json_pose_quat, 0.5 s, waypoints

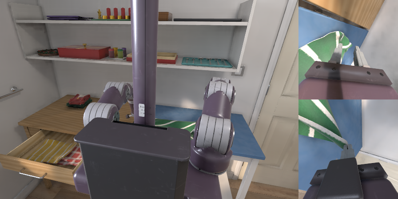R 689 -297 917, 79 -14 -59, 60 -2 80, 2. L 713 219 857, 80 4 -60, 59 15 79, 37. Base. Camera -392 -88 1537, 88 20 -42, 23 -97 1
{"right": {"position": [0.689, -0.297, 0.917], "rotation": [0.356, 0.659, 0.603, 0.276], "gripper": 0.002}, "left": {"position": [0.713, 0.219, 0.857], "rotation": [0.326, 0.578, 0.684, 0.304], "gripper": 0.037}, "base": [0.000, 0.000, 0.000]}

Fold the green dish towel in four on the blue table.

{"right": {"position": [0.688, -0.297, 0.917], "gripper": 0.000}, "left": {"position": [0.640, 0.212, 0.899], "rotation": [0.344, 0.580, 0.665, 0.322], "gripper": 0.041}}
